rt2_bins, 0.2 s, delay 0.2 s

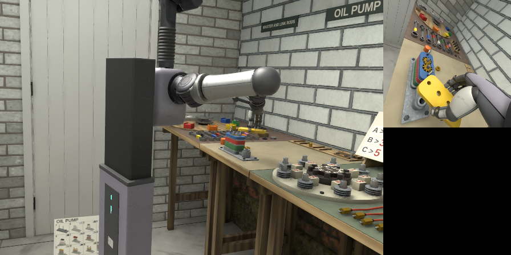R 407 -144 987, -5 9 -99, 86 52 0, 46, tips 13 9 105, 18 68 105, 3 68 105, -11 68 102. Base. Camera -648 -1105 1203, 60 79 -16, 80 -60 6

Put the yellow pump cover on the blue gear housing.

0 132 145 132 128 128 99 156 128 128 128 128 128 128 128 128 128 128 128 128 128 128 128
